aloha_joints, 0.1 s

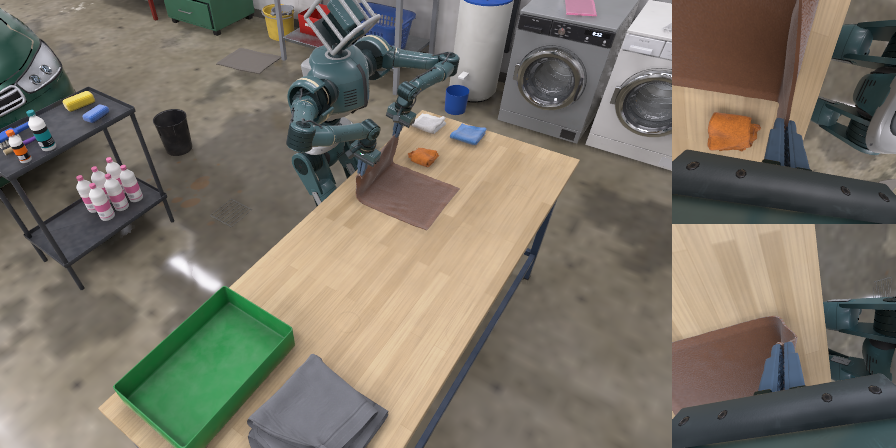R joints 111 56 -122 136 -81 74 -17, 275 -203 149, -18 0 -98, -98 0 18, 4. L joints 86 28 -88 126 98 -90 8, 275 54 177, -18 -1 -98, -98 0 18, 3. Torso joints 414. Base. Camera 1149 -1467 1350, -45 56 -69, 80 59 -4
[1.498, 0.489, -1.531, 2.192, 1.704, -1.575, 0.134, 0.03, 1.942, 0.976, -2.130, 2.368, -1.414, 1.298, -0.290, 0.03, 0.414, 0.000, 0.000, 0.000]

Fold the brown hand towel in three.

[1.451, 0.490, -1.551, 2.160, 1.716, -1.562, 0.100, 0.00, 1.888, 0.956, -2.145, 2.329, -1.396, 1.287, -0.319, 0.01, 0.414, 0.000, 0.000, 0.000]
